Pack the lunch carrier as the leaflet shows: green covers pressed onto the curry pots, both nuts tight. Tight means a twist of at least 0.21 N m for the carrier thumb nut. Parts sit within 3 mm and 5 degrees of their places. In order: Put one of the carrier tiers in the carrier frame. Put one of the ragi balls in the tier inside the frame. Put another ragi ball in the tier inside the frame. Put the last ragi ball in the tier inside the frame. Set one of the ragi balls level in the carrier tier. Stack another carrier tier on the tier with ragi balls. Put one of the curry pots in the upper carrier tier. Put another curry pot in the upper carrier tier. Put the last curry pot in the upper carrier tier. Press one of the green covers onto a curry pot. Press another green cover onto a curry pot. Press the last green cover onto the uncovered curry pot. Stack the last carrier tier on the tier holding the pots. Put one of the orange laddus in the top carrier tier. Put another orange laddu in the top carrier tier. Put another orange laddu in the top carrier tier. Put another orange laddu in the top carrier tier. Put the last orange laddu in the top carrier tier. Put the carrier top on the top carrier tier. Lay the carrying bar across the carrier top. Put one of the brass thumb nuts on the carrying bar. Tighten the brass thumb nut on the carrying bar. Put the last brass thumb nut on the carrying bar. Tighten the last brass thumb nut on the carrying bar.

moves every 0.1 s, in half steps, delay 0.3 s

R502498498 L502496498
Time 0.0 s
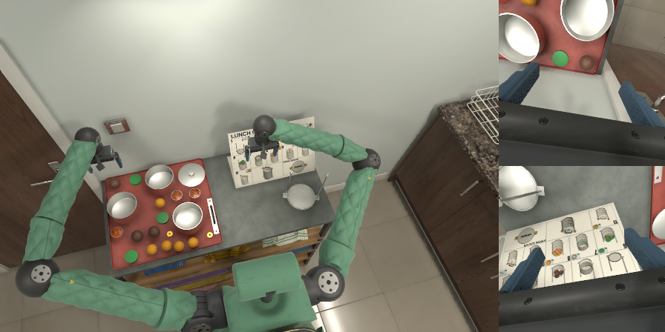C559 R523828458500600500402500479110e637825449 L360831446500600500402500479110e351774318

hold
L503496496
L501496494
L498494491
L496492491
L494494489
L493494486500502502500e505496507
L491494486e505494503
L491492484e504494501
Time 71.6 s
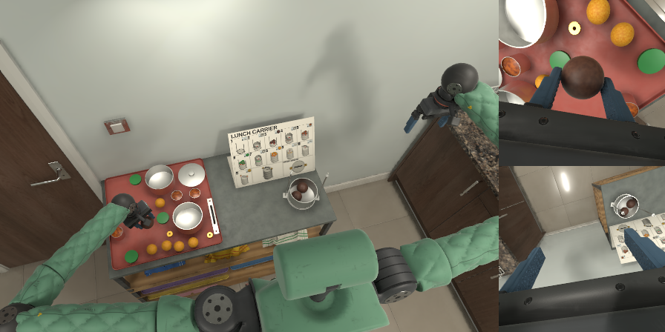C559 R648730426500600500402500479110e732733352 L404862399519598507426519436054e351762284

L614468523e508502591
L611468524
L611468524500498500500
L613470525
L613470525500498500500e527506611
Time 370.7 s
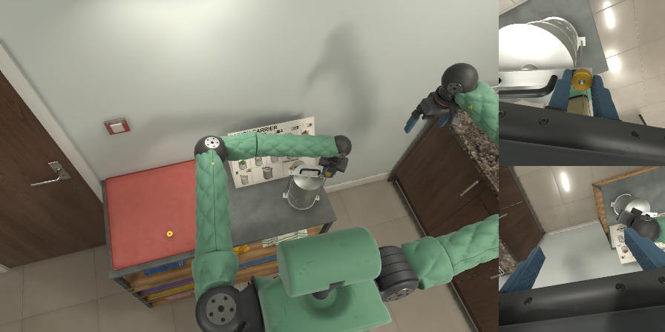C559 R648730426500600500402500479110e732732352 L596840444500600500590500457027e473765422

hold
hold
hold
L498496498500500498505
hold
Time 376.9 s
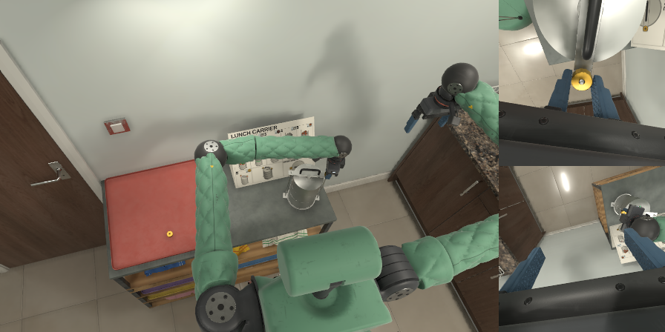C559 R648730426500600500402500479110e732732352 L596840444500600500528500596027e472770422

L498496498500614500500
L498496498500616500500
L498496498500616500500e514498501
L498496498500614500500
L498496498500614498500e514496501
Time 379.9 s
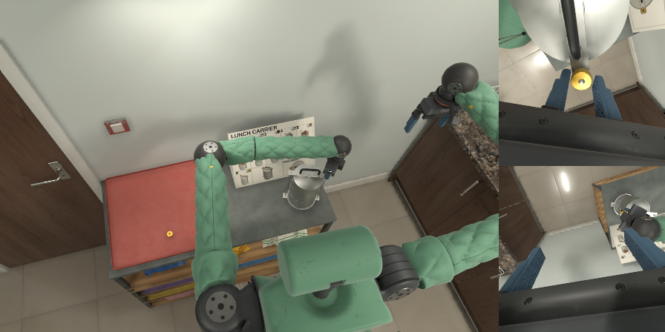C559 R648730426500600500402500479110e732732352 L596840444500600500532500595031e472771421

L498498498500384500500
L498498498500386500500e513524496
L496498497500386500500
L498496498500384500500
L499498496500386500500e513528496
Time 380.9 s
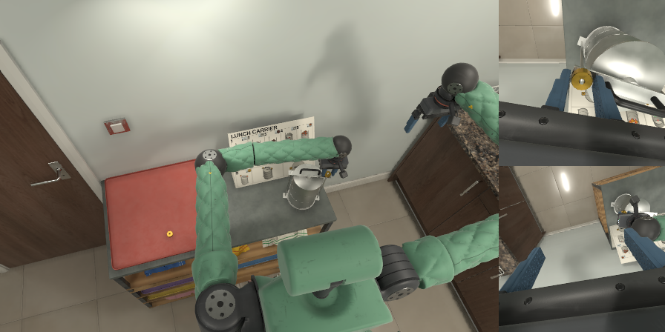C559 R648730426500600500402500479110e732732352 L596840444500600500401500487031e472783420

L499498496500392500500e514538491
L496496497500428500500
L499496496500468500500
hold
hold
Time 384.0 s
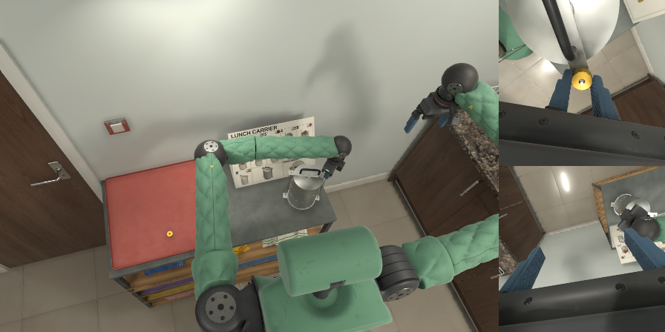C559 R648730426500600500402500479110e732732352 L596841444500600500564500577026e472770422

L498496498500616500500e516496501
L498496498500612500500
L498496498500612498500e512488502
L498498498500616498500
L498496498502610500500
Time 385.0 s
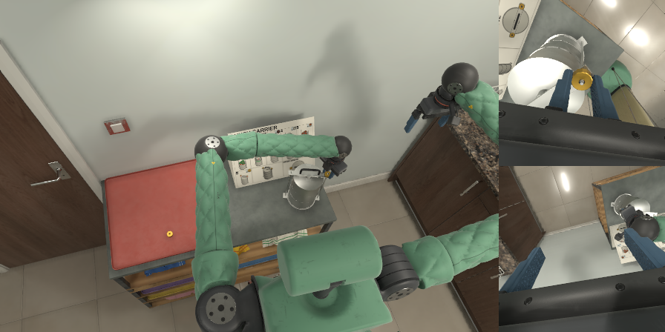C559 R648730426500600500402500479110e732732352 L596841444500600500556500417026e473764422

hold
hold
hold
L499496496502494498500
L499496496502458498500e510506500
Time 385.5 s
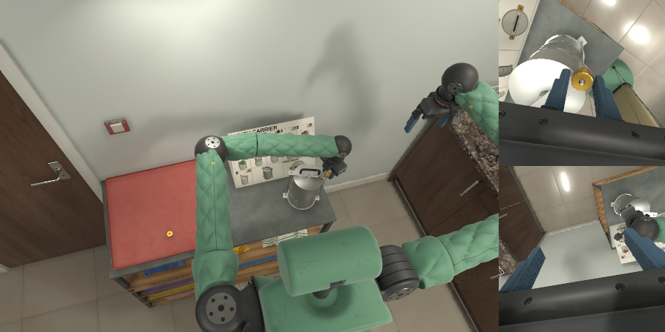C559 R648730426500600500402500479110e732732352 L596841444500600500555500417032e473764422

L497496495500418500500
L496496497500392500500e510512500
L498498498500386500500
L498496498500384500500
L498496498500386500500e513520498
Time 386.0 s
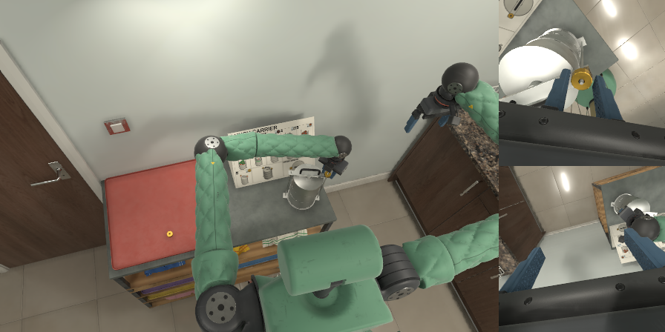C559 R648730426500600500402500479110e732731352 L596840444500600500582500443032e473765422

L496496497500384500500
L498496498500388500500e512514500
L499500496500388500500
L498496498500388500500
L498496498500384500500e511518498
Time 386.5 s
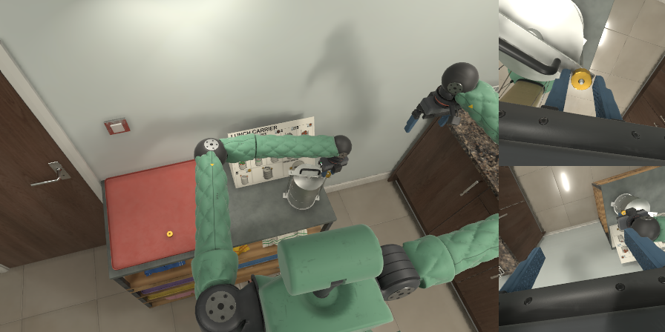C559 R648730426500600500402500479110e732731352 L596840444500600500595500531032e472768422

L496496497500386500500
L499496496500388500500
L499498496500386500500
L498498498502384500500e513522498
L498496498500388500500
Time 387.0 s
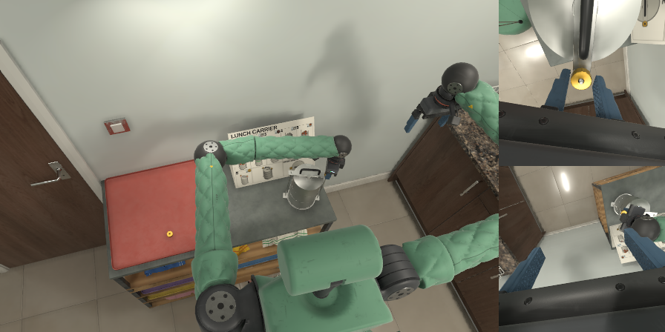C559 R648730426500600500402500479110e732731352 L596840444500600500515500599032e472771421

L498496498500388500500
L498496498500386500500e511526496
L498498498500386500500
L499496496500386500500
L497498495500388500500e511528496
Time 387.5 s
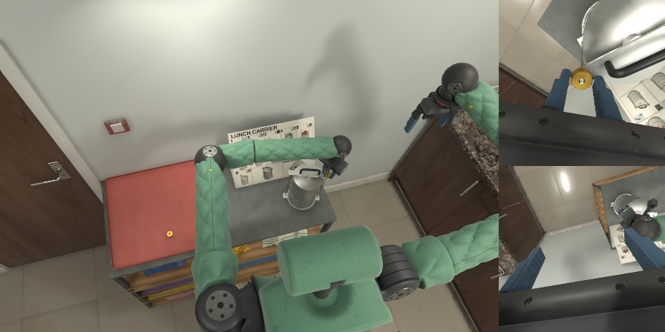C559 R648730426500600500402500479110e732732352 L596840444500600500424500565032e472777421

L496496497502386500500
L498496498502388500500
L501498496500386500500e514534493
L498498498500388500500
L498496498500392498500
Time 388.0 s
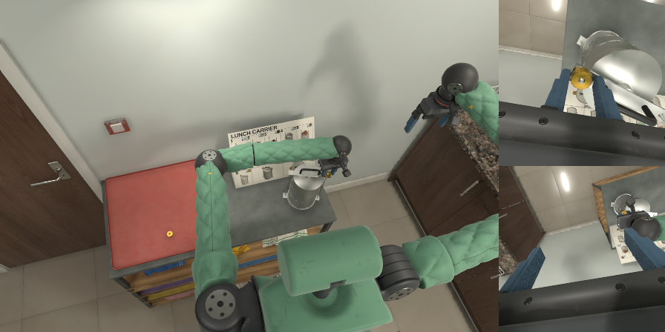C559 R648730426500600500402500479110e732732352 L596840444500600500405500469032e472783419

L499498496500426500500e511520496
hold
L498496498502494500500
hold
hold
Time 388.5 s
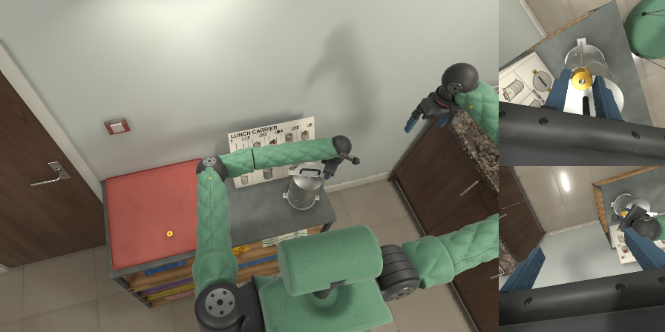C559 R648730426500600500402500479110e732732352 L596840444500600500458499409032e472791417

L498496498500502500468
hold
hold
hold
L498498498500504500500
L498498498500540500500
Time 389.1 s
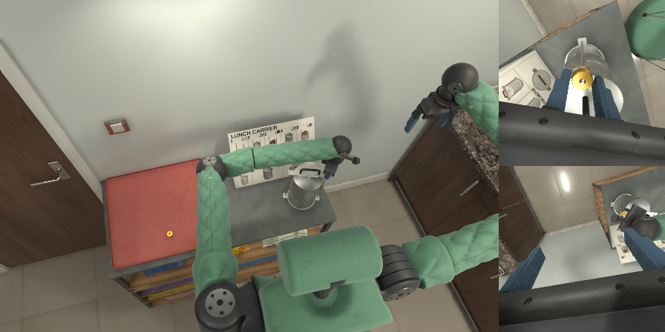C559 R648730426500600500402500479110e732732352 L596840444500600500458500409027e472790418

L498498498500584500500
L498498498500610500500
L498498498500614500500e509470508
L499498496500614500500
L499498496500614500500
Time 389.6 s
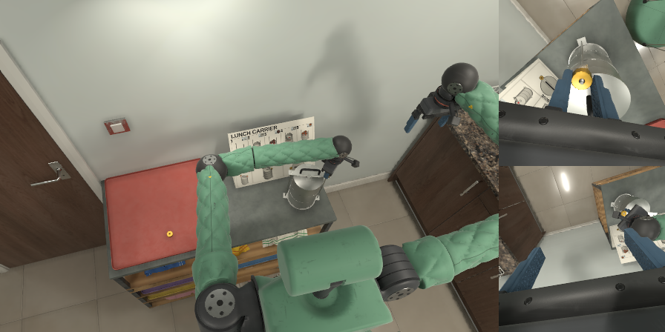C559 R648730426500600500402500479110e732732352 L596840444500600500442500418027e472788418

L498498498500614500500e511476506
L498498498500612500500
L496498497500616500500
L498498498500616500500e511480504
L498498498500616500500
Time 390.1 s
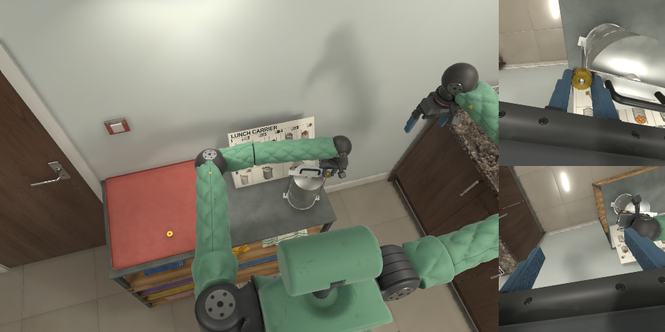C559 R648730426500600500402500479110e732732352 L596840444500600500401500515027e472781420

L498498498500616500500
L498498498500614500500e511482504
L498498498500614500500
L496498497500614500500
L496498497502610500500
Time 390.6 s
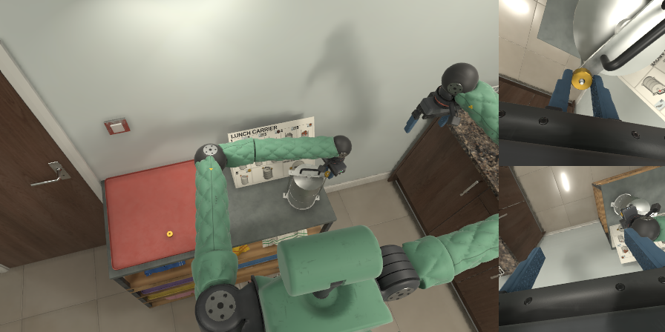C559 R648730426500600500402500479110e732732352 L596840444500600500462500593027e472775421

L496498497500588500500e510488502
L498496498500562500500
L498498498500548500500
L498498498502542500500
L498498498502542500500
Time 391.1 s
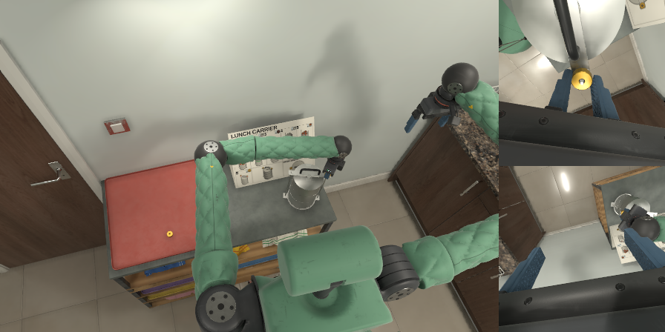C559 R648730426500600500402500479110e732732352 L596840444500600500553500585027e472770422

L498498498500542500500
L498496498500544500500
L498496498500544500500
L498496498500542500500e514498501
L498496498500542500500
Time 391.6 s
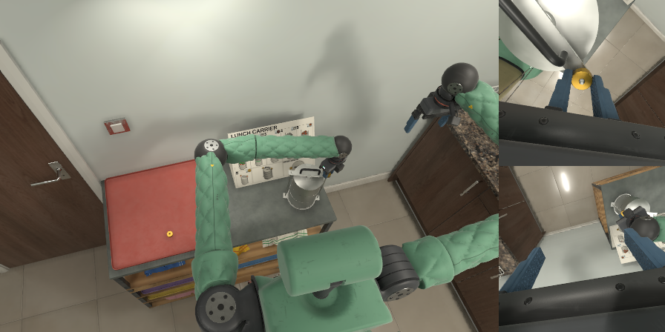C559 R648730426500600500402500479110e732732352 L596840444500600500582500557027e473769422

L498496498500542500500
L498498498500542500500
L498498498500542500500
L498496498500544500500e510494502
L498496498500544500500
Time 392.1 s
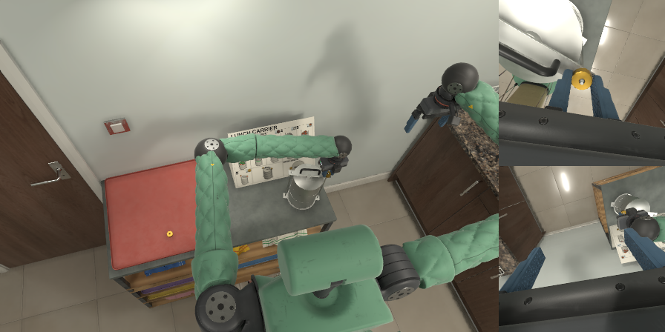C559 R648730426500600500402500479110e732732352 L596840444500600500598500522027e473768422

L498496498500544500500
L498496498500544498500
L498496498500542498500
L498496498502534500500
L499496496500490500500
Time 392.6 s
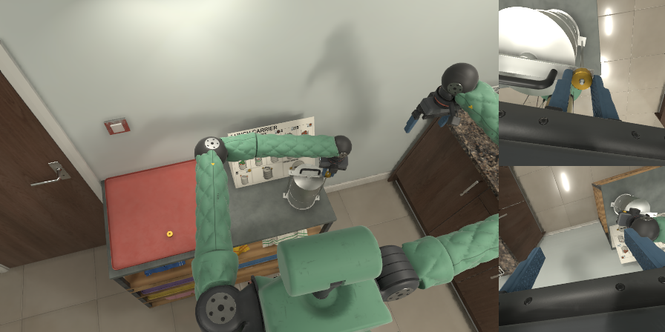C559 R648730426500600500402500479110e732732352 L596841444500600500599500484027e473766422

hold
hold
hold
hold
L498496498500514500500
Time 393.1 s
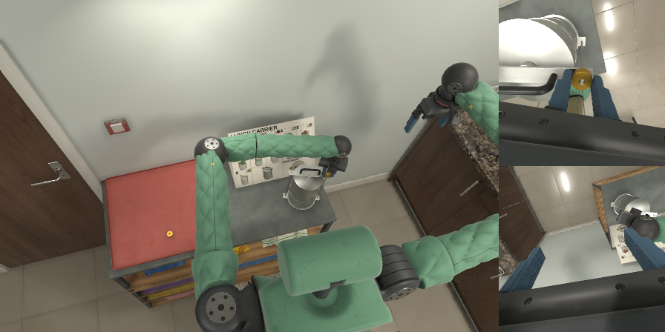C559 R648730426500600500402500479110e732732352 L596841444500600500596500473027e473767422

L498496498500528500500
L499496496500524500500
hold
hold
L498496498500516500500e514500501
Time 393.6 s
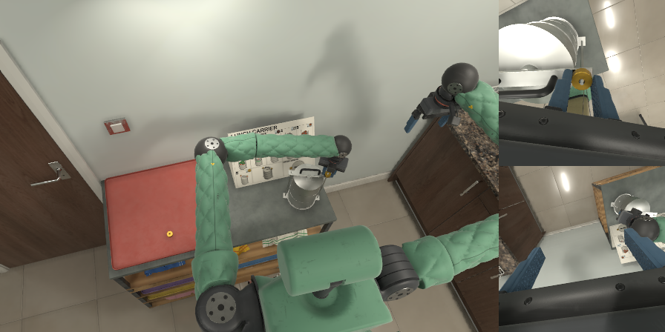C559 R648730426500600500402500479110e732732352 L596841444500600499594500466027e473766422

L498496498500530500500
L498496498500526500500
hold
hold
hold
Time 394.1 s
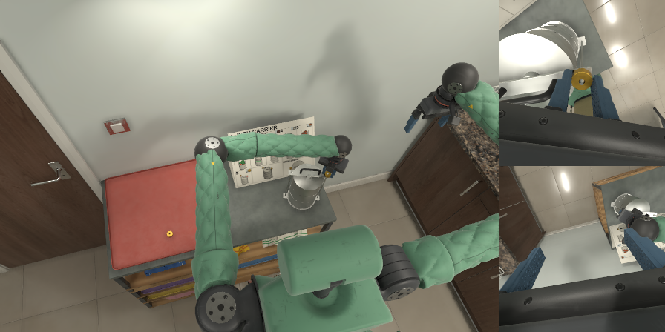C559 R648730426500600500402500479110e732732352 L596840444499600499587500450027e473765422

L498496498500516498500
L498496498500528498500
L497496495500522500500
hold
L497496495500502500500
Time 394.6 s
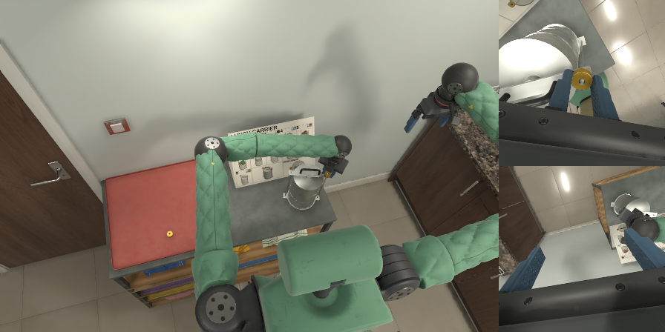C559 R648730426500600500402500479110e732732352 L597840444500600499582500443026e473766422

hold
hold
L498496498500514500500
L498496498500528500500
L498498498500522500500
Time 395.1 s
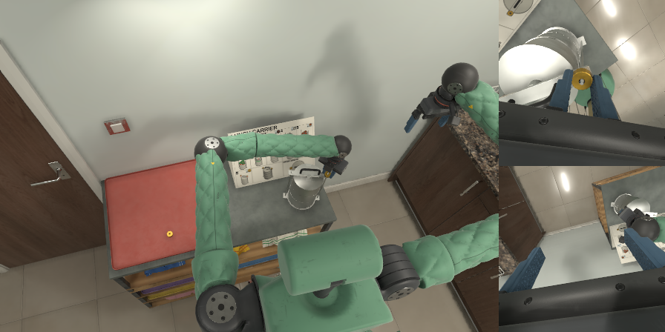C559 R648730426500600500402500479110e732732352 L596840444500600499577500437026e473765422

hold
hold
L496498497500514500500e512496502
L496498497500524500500
L498498498502520500500
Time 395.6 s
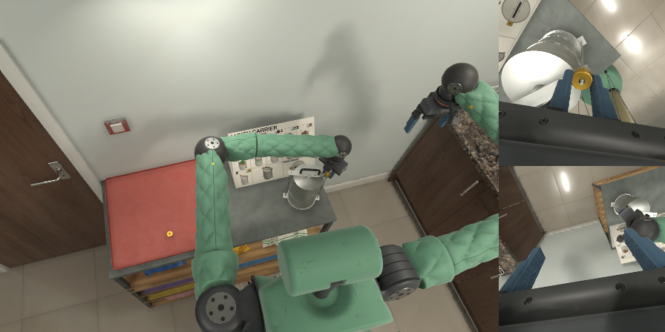C559 R648730426500600500402500479110e732732352 L596840444500600499569500427025e473765422

hold
L498498498500506500500
hold
hold
L498498498500502500514
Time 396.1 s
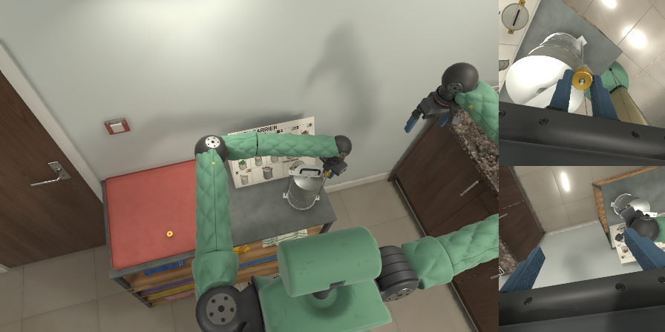C559 R648730426500600500402500479110e732732352 L596840444500600500561500421025e473764422

L496498497500502500506
hold
L499496496
hold
hold
hold
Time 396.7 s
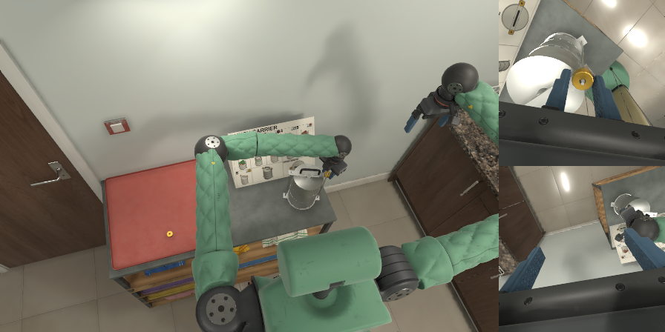C559 R648730426500600500402500479110e732732352 L596841444499600499560500420031e473764422

L498488498
L498476498
L498458498502498500500
L496444497502494500500
L493430496500484500500
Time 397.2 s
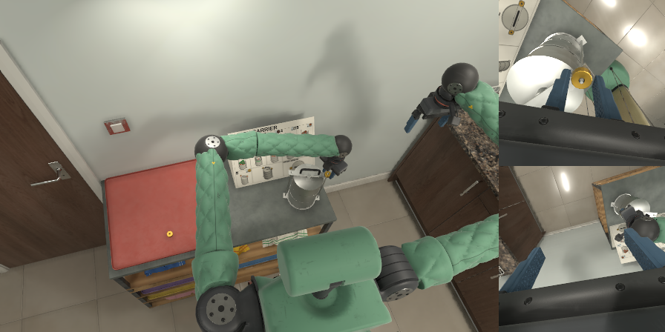C559 R648730426500600500402500479110e732732352 L596840444499600499560500420031e473764422

L483430493500474500500e494470501
L467444489500472500500e476476497
L452464484500472500500e466482495
Re500498500 L431484478500468500500
L413492475500462500500
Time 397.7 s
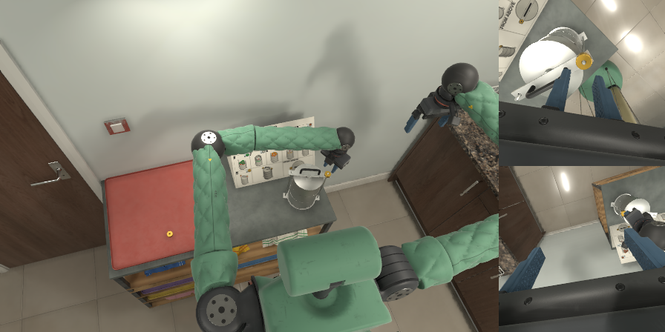C559 R648730426500600500402500479110e732732352 L594825443499600500570501428031e471757422

L405494473500460500500
L404502471498460500500
L404498471500460500500
L408498471500460500500
L405498473500458500500e418502470
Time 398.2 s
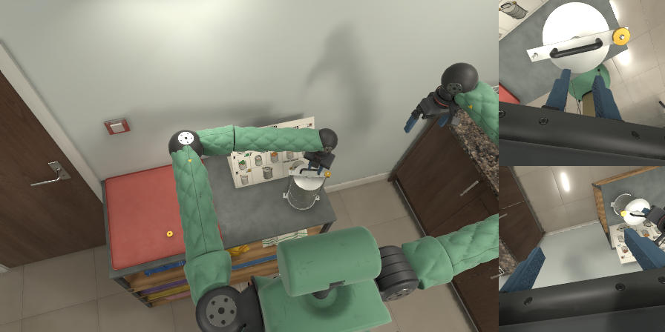C559 R648730426500600500402500479110e732732352 L575822438500600500589500453031e453752419

L403498473498458500500e419500466
L406496471498460502500
L406496471500460502500
L405496473500460500500
L405498473500460500500
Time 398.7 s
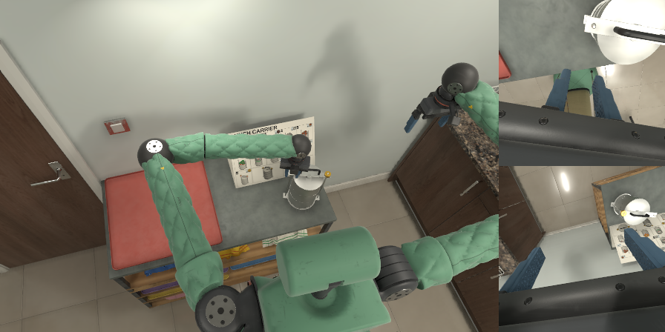C559 R648730426500600500402500479110e732732352 L551822432500600500599500488031e429752411

L406498471500460500500e423500448
L406498471500460502500e427496447
L404498471500460502500e422500440
L405496473500460500500e425504436
L404498471498458500500e428506433
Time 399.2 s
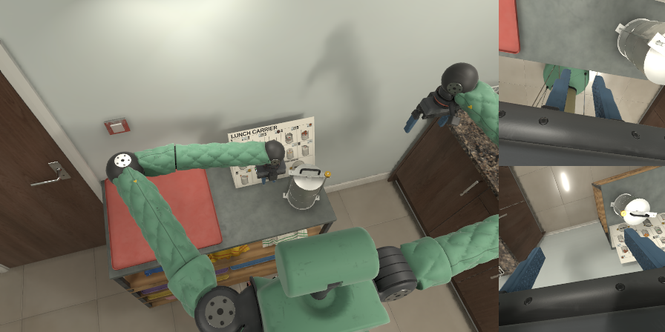C559 R648730426500600500402500479110e732733352 L527822425500600501597499524031e407752397

L403496473498458500500e430498429
L406500471500460500500
L405500473500460500500
L405494475500460500500
L407498473500460502500
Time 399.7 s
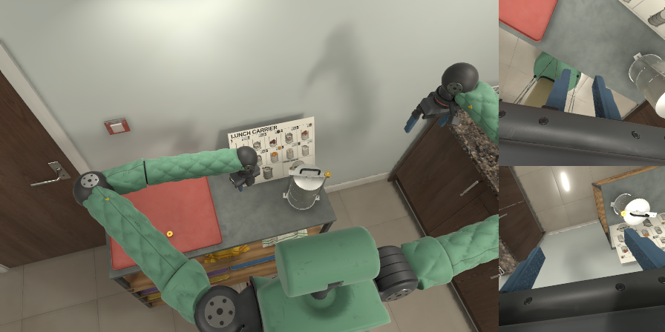C559 R648730426500600500402500479110e732732352 L505822419500600500584500555031e386752379

L404498471500460502500e446500414
L406498471500460500500
L406498471500460500500
L403498473500458500500
L403502473500460502500e461504409
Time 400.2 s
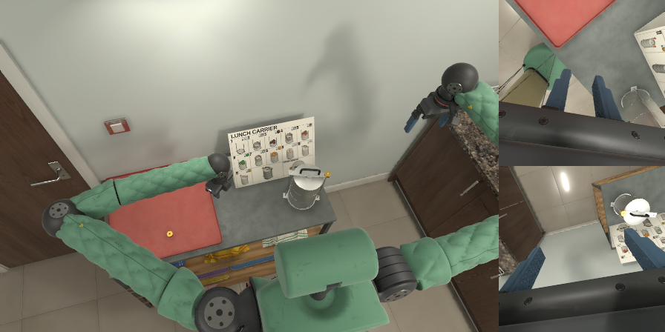C559 R648730426500600500402500479110e732733352 L481822413500600500559500581031e369753356

L405506473500460502500e465500409
L406512471500460500500
L410520472500460500500
L411530474500458500500
L413538477500458500500
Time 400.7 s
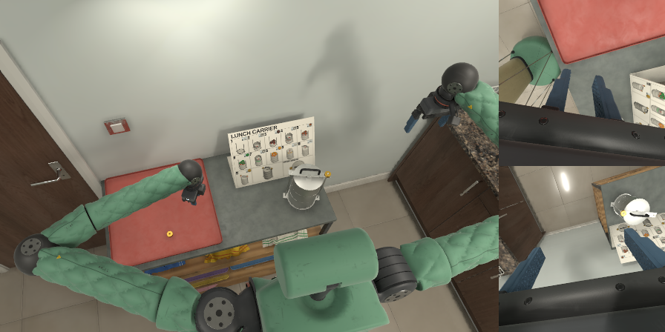C559 R648730426500600500402500479110e732733352 L454823405500600500523500597031e357754329

L421550476500460500500
L429560480500460502500
L438572482500460502500
L450576486500460500500e498516477
L460582486500460500500e500514490
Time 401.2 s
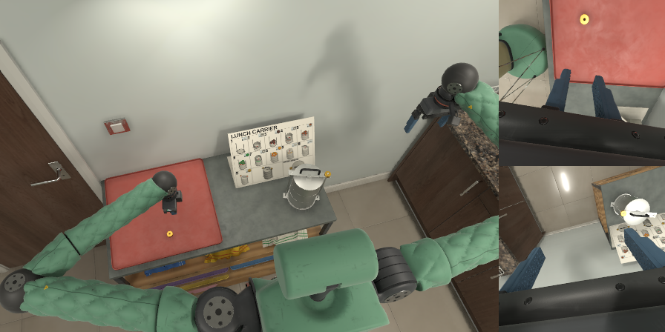C559 R648730426500600500402500479110e732733352 L433833399500600500486500599031e352758306

L470588488500460500500e500516500
L477592491502460500500
L485594493502458500500
L493594496500458500500
L496590497500462500500
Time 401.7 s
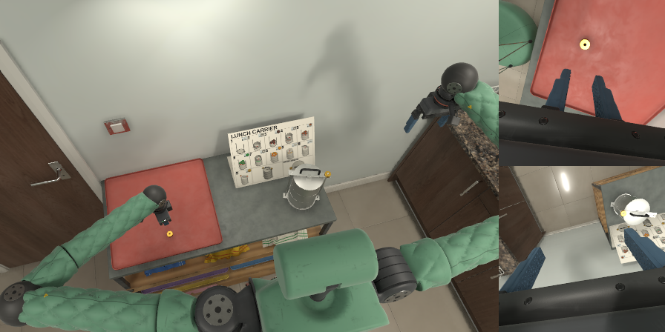C559 R648730426500600500402500479110e732733352 L422855396500600500452500588031e351762298

L500580498500466500500
L500566498502472500500e506520532
L500546498502480500500
L498530498502486500500
L499514496500492500500
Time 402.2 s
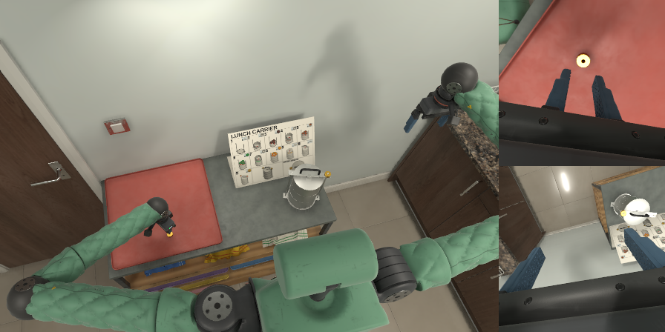C559 R648730426500600500402500479110e732733352 L420878396500600499425501566031e352770303

L500502498
hold
hold
hold
hold
L500498498
